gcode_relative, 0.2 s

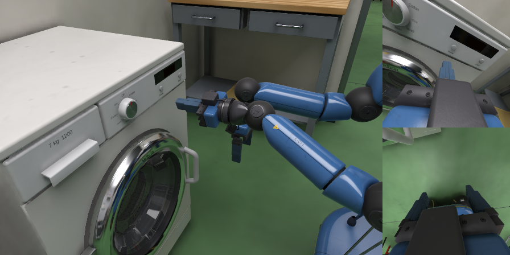R 545 -90 512, 0 0 -100, 0 -100 0, 94. L 686 57 730, 100 1 -9, 3 -97 26, 0. Camera 322 655 1118, 41 -72 -56, -88 -47 -3

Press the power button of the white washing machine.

T1 G91 G1 X0.0 Y-0.1 Z0.0
T2 G91 G1 X21.0 Y-5.9 Z22.2 A0.2 B-3.7 C0.0 S0.0
